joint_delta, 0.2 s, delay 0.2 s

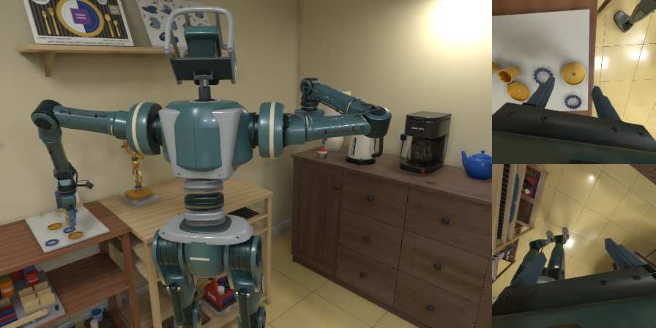R joints 114 84 -88 129 -71 108 -132, 299 -335 409, 0 0 -100, 0 -100 0, 110. L joints 41 107 -101 92 -69 33 -84, 142 626 90, 0 -1 -100, -83 -56 0, 69. Torso joints 480. Base. Camera -1000 -284 696, 95 14 -28, 15 -99 -2

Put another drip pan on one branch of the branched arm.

L495443460450533457474500
